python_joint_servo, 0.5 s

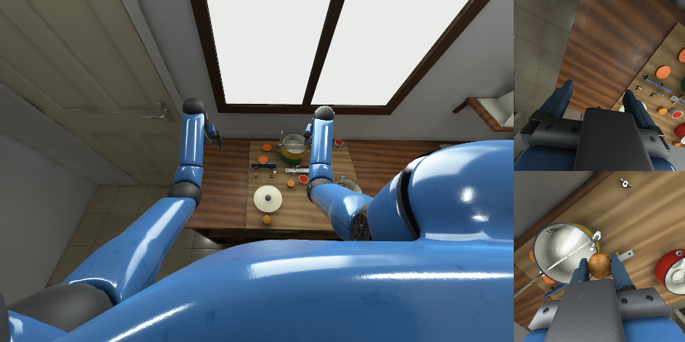R joints 23 26 81 -2 -98 14, 576 -438 179, 13 -9 -99, -61 -79 -1, 41. L joints -14 40 70 0 -110 14, 634 74 246, 0 0 -100, 0 -100 0, 94. Torso joints 784. Base. Camera 94 -17 893, 48 -13 -87, -25 -97 0
right.servo_j([0.409, 0.460, 1.413, -0.033, -1.714, 0.246])
right.gripper.move(0.041)
left.servo_j([-0.251, 0.696, 1.228, -0.001, -1.924, 0.251])
left.gripper.move(0.094)
torso.move(0.784)
base.move(0.000, 0.000, 0.000)

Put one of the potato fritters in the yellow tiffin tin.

right.servo_j([0.317, 0.689, 0.997, -0.072, -1.571, 0.564])
left.servo_j([-0.251, 0.694, 1.234, 0.000, -1.928, 0.251])
